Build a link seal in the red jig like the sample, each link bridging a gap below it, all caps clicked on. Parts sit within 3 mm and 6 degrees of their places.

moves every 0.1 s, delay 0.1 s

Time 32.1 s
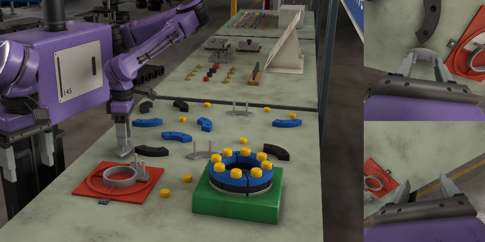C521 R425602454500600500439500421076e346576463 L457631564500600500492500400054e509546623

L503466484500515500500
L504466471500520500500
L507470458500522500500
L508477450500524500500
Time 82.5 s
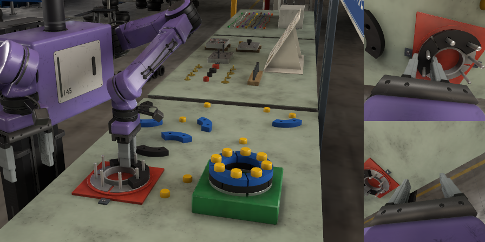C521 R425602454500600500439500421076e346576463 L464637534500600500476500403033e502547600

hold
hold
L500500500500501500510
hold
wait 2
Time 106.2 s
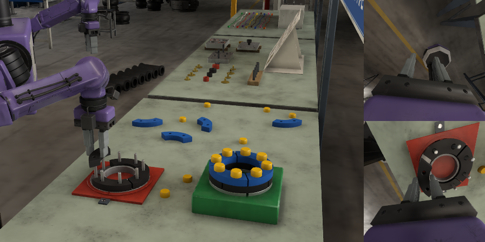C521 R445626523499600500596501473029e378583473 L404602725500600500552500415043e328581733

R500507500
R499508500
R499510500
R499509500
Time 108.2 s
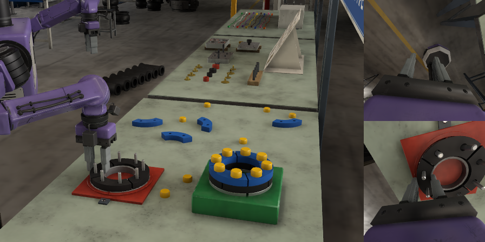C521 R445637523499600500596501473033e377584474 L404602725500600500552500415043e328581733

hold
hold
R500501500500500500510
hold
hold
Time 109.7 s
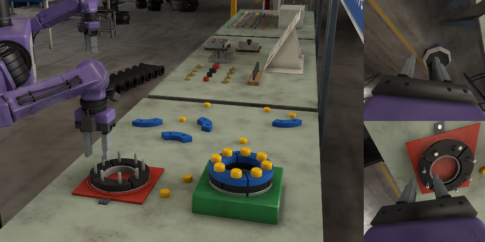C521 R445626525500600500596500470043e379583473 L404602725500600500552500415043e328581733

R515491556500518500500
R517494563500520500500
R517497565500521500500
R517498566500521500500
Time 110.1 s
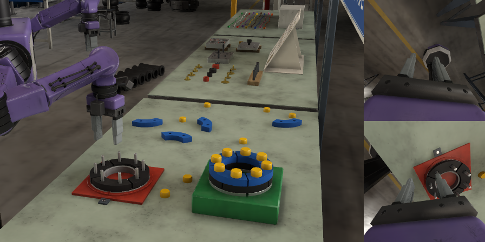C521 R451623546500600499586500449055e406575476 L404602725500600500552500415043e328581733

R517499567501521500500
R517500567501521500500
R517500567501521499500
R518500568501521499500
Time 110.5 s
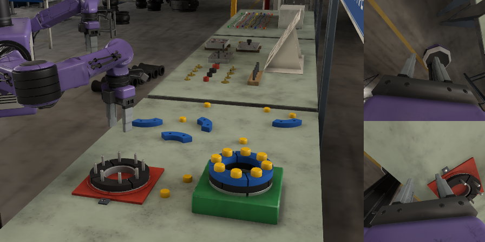C521 R455622565499600499574499433055e423565485 L404602725500600500552500415043e328581733

R518501568501521499500
R518501568502521500500
R517502568502521500500e540498560
R517504567502522500500
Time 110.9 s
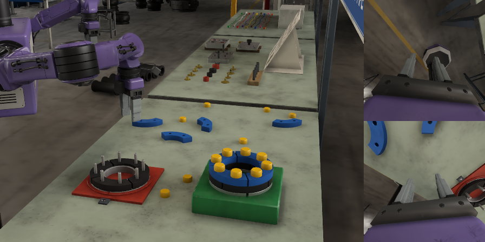C521 R462623589499600499553499415055e444557508 L404602725500600500552500415043e328581733

R517508567501522499500
R518513566501521499500
R517518563501521499500
R515526554501519499500
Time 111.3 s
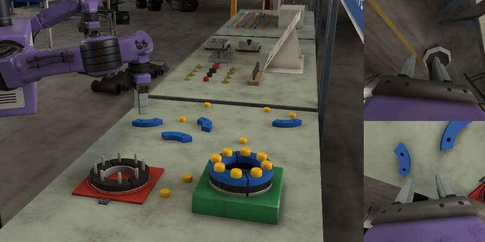C521 R467626611499600499531499405055e453559530 L404602725500600500552500415043e328581733

R511531542501517499500
R507529526501513499500
R504523513501509500500
hold
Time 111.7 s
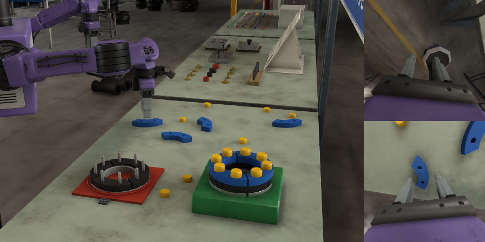C521 R470635622500600499515499401055e456565541 L404602725500600500552500415043e328581733

R501506501
hold
hold
hold
R501505500
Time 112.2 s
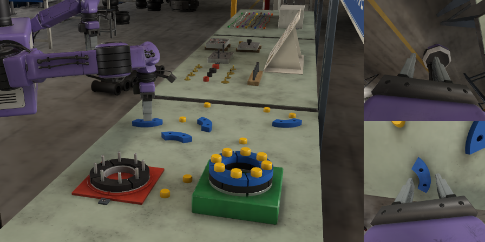C521 R470637622499600500514500401055e456566541 L404602725500600500552500415043e328581733

R500510500501499499500
R500516500
R500517500
R500515500
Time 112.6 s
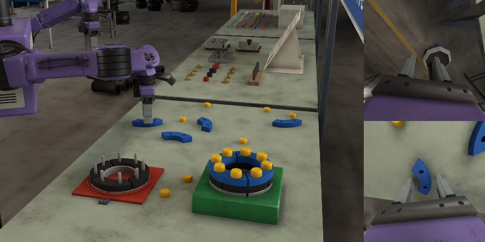C521 R470641622500600500514500401055e456568541 L404602725500600500552500415043e328581733

R500511500
R500506500
hold
hold
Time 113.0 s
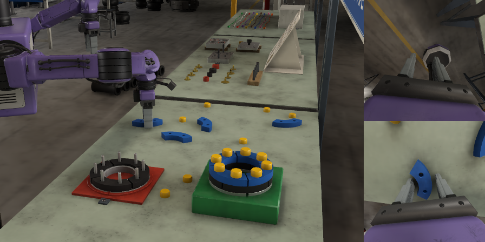C521 R470643623500600500514500401055e456570542 L404602725500600500552500415043e328581733

R500500500500500500460
R500500500500500500460
R500500500500500500462
hold
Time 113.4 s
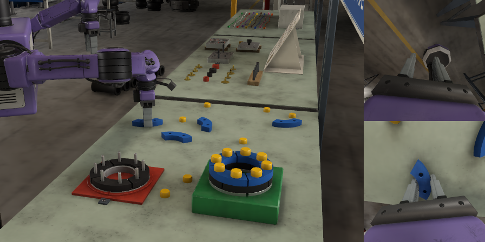C521 R470644623500600500514500401031e456570542 L404602725500600500552500415043e328581733

hold
hold
R500491499
R500481498500499500500
R500466490499498500500
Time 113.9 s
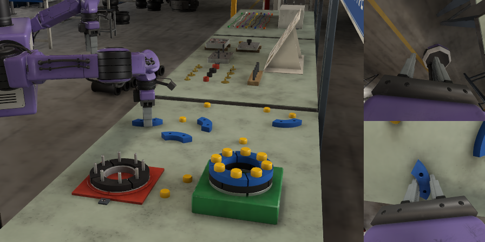C521 R470643622500600500514500401029e456569542 L404602725500600500552500415043e328581733

R499457480499496500500
R498456465500495500500
R498461451500494501500
R498471440500494501500
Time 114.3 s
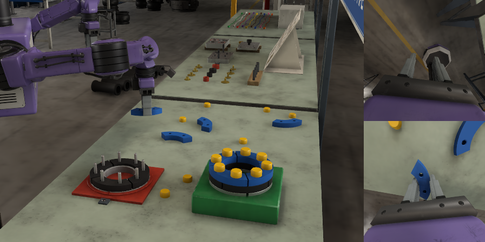C521 R470630615501600500519500402029e455563535 L404602725500600500552500415043e328581733

R498479434499494501500
R498487431499494500500
R497492430499494500500
R497496430499494500500
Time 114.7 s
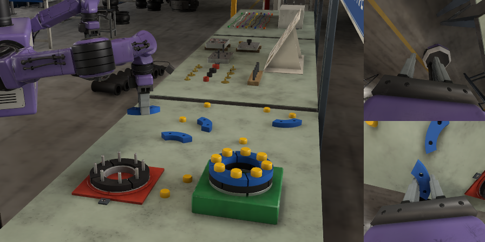C521 R469622591501600500526500404029e446558511 L404602725500600500552500415043e328581733

R497499430499494501500
R498500429500493501500
R498500429500493501500
R498500429500493500500
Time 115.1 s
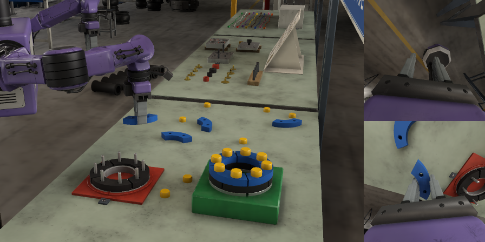C521 R469622571500600500532500405029e436560497 L404602725500600500552500415043e328581733

R497500430499494500500
R497501430499494500500
R497501430499494501500
R498501429499494501500
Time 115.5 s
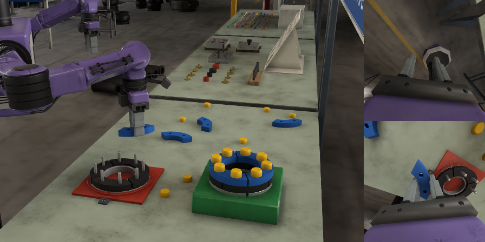C521 R468622546501600501540501408029e415569480 L404602725500600500552500415043e328581733

R498502429499494501500
R498503429499494500500e453524486
R497504430499494500500
R497506435499494500500
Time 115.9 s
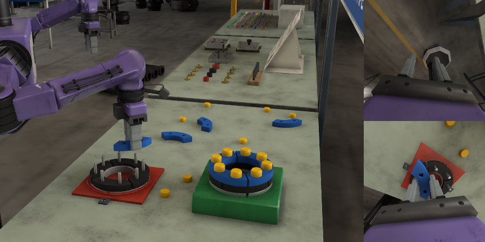C521 R468622526500600501546501411029e403577475 L404602725500600500552500415043e328581733

R497508443499495500500
R498509459499496500500
R499509473
R500506487
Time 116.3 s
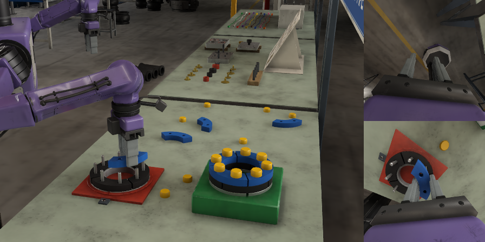C521 R467625508500600501550500414029e392581474 L404602725500600500552500415043e328581733

hold
hold
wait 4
R500501500
R500503501500499501500
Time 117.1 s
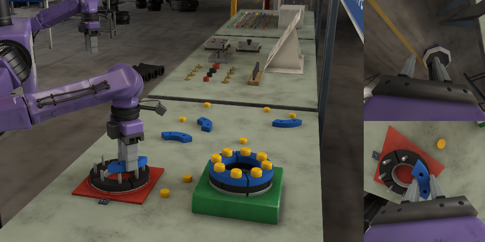C521 R468626506500600500551500414029e391582473 L404602725500600500552500415043e328581733

R500505501500498501500
R500506501
R500506500
R500506500
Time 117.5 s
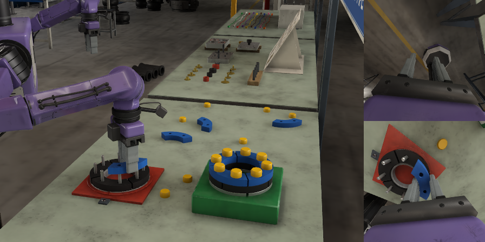C521 R468628506499600500552500415029e391582473 L404602725500600500552500415043e328581733

R500506500
R500507500
R500508500
R500508500
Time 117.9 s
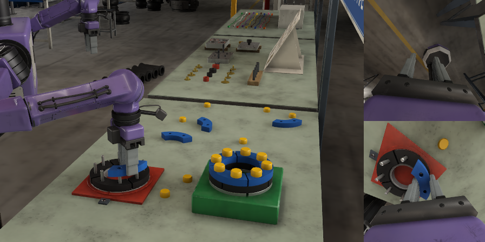C521 R467630506499600500552500415029e391582473 L404602725500600500552500415043e328581733

R500507500
R500506500
R500506500
R500506500
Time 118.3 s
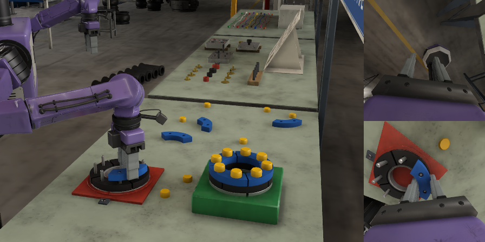C521 R468632506499600500552500415032e391582474 L404602725500600500552500415043e328581733

R500507500
R500507500
R500506500
hold
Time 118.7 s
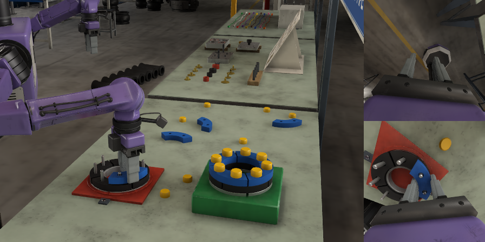C521 R468635506499600500552500415033e391582474 L404602725500600500552500415043e328581733

hold
hold
hold
R500500500500500500511
hold
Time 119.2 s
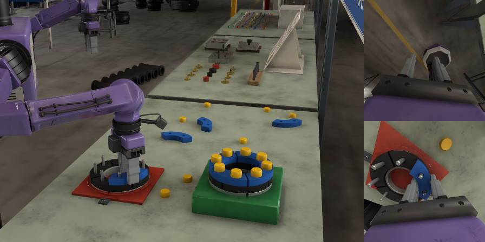C521 R468635506500600500552500415033e390583474 L404602725500600500552500415043e328581733

hold
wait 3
R500494500
R499488500
R500478500
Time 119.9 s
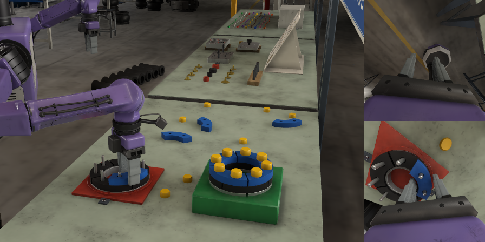C521 R468634506500600500552500415044e390582474 L404602725500600500552500415043e328581733

R500473502
R504474511500504500500
R508479524500507500512
R514485540500512500500
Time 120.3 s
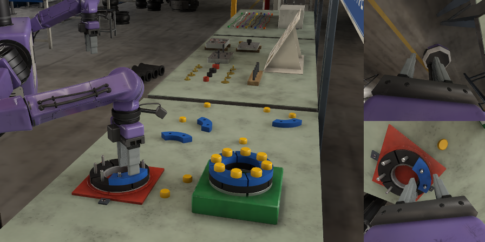C521 R468626508500600500551500414047e393581474 L404602725500600500552500415043e328581733

R518490553500515500500
R521494561500517500500
R522496564500518500500
R522498565500519500500
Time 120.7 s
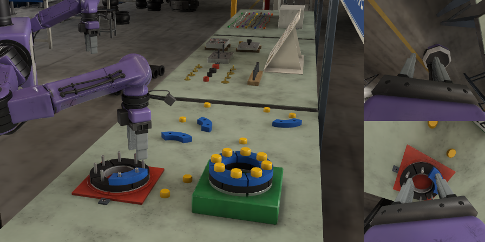C521 R473623522500600500538500408056e404576475 L404602725500600500552500415043e328581733

R522499565500519500500
R522500566500519500500
R523500566501518499500e551480536
R523501567501518499500e549483541
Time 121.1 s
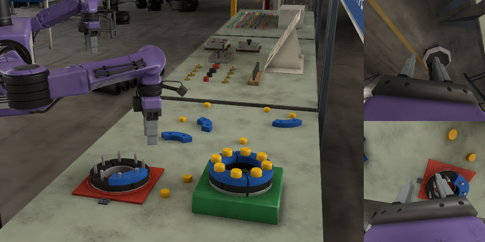C521 R481622546499600499515499401056e426564487 L404602725500600500552500415043e328581733

R523502567501518499500e546488544
R523504566501519499500e544491548
R522507566501519499500
R522512565501519500500
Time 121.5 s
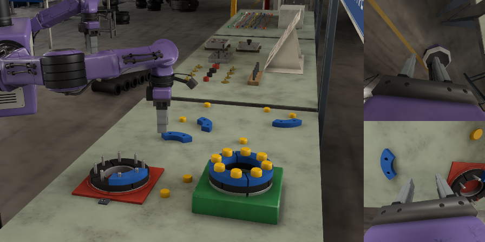C521 R487623565500600499497499400056e438560498 L404602725500600500552500415043e328581733

R521518562501518500500
R518526553501517500500
R515531542501515499500
R509529527501511499500
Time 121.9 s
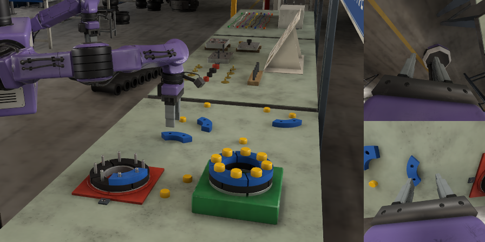C521 R494629587499600499474499403056e451563519 L404602725500600500552500415043e328581733

R505523514501508499500
R503514505
hold
hold
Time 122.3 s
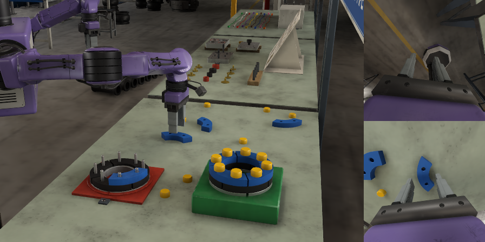C521 R496636592499600500465500406056e452566523 L404602725500600500552500415043e328581733

R500500500
hold
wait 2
R500504500
R500510501
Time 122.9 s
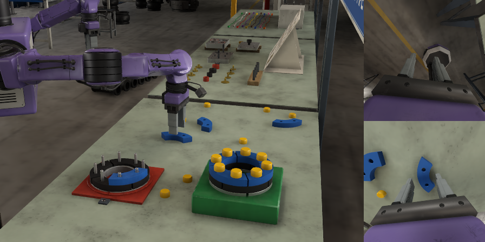C521 R496637592500600500465500406056e452566523 L404602725500600500552500415043e328581733

R500515501
R500517501
R500515500500501499500
R500511500
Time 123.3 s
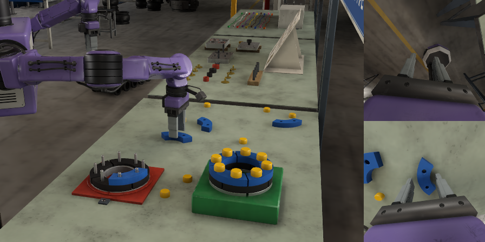C521 R496641593500600500465500406056e453568523 L404602725500600500552500415043e328581733

R499506500
R499503500500500500500
hold
R500500500500500500460
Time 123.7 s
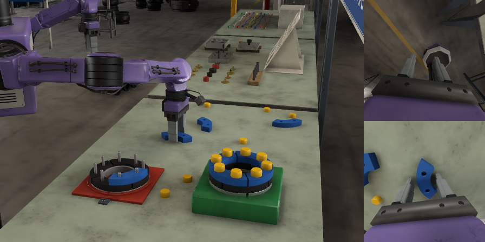C521 R496643593500600500465500406056e453569523 L404602725500600500552500415043e328581733

R500500500500500500460
R500500500500500500460
R500500500500500500490
R500500500500500500490
